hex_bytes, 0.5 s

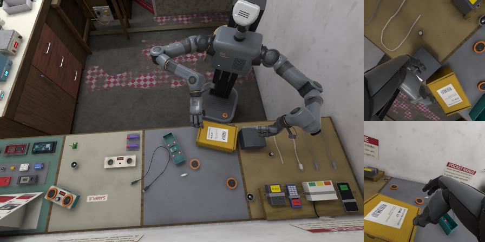R 86 894 356, 28 87 -41, -29 -33 -90, 76, tips 17 0 124, 28 92 125, 6 93 125, -17 92 121. L 390 899 288, -84 53 8, -53 -85 4, 75, tips 17 -1 124, 28 -92 125, 6 -92 124, -17 -93 121. Base. Camera 1097, -3 93 37, 100 3 0

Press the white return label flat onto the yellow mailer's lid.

66A7EE66085380B8693628008008008008008008008008008008008008027FB7F1800800800381800800800800800800800800800800800800800800800
